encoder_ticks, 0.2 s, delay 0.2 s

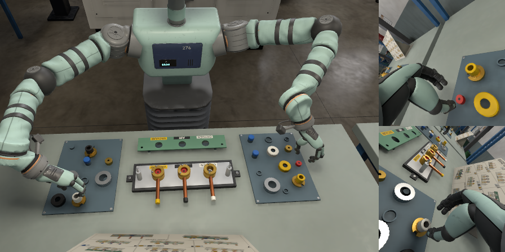R joints 80 65 -56 58 146 -93 -36, 617 -323 87, 0 0 -100, 31 95 0, 40, tips 13 13 105, 20 66 105, 5 66 105. L joints 116 87 -115 111 91 -86 130, 527 401 71, 0 0 -100, -62 -78 0, 32, tips 12 -17 104, 20 -62 105, 6 -62 105. Torso joints 198. Base. Camera 988 -31 771, -65 7 -75, 7 100 2
2955,2787,1413,2713,3709,986,1641,40,13,13,105,20,66,105,5,66,105,3368,3035,736,3311,3080,1067,3523,32,12,-17,104,20,-62,105,6,-62,105,198,0,0,2048

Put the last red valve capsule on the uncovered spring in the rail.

2955,2787,1413,2712,3709,985,1641,40,13,13,105,20,66,105,5,66,105,3350,3025,733,3312,3061,1080,3537,32,12,-17,104,20,-62,105,6,-62,105,198,0,0,2048
